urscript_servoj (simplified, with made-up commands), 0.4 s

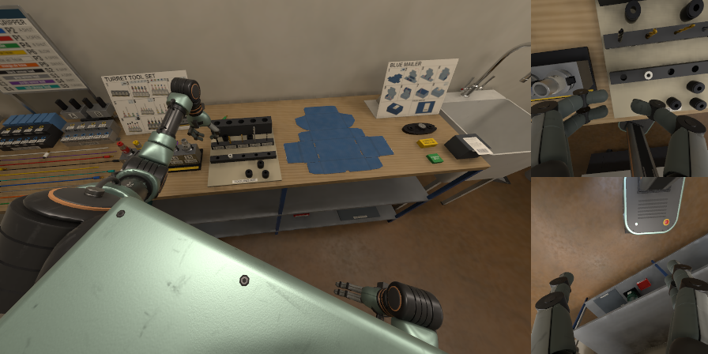R joints -36 10 135 8 -98 -83, 226 -258 47, 1 0 -100, 1 100 0, 126, tips 0 -75 146, 12 74 147, -12 74 147. L joints 29 38 76 35 -104 102, 535 504 170, 6 0 -100, 35 -94 2, 28, tips 0 23 130, 12 -22 131, -12 -22 131. Torso joints 869. Base. Head 24 57. Camera 116 30 737, 50 23 -84, 41 -91 0
right: servoj([-0.6283, 0.1757, 2.3534, 0.1427, -1.7057, -1.4409])
right: rq_move(0)
right: set_thumb([0.000, -0.075, 0.146])
right: set_index([0.012, 0.074, 0.147])
right: set_middle([-0.012, 0.074, 0.147])
left: servoj([0.5089, 0.6680, 1.3207, 0.6091, -1.8204, 1.7725])
left: rq_move(199)
left: set_thumb([0.000, 0.023, 0.130])
left: set_index([0.012, -0.022, 0.131])
left: set_middle([-0.012, -0.022, 0.131])
set_torso([0.869])
set_base([0.000, 0.000, 0.0000])
set_head([0.4247, 0.9891])

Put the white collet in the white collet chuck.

left: servoj([0.5098, 0.6300, 1.3002, 0.5715, -1.7991, 1.7688])
set_head([0.4231, 0.9891])
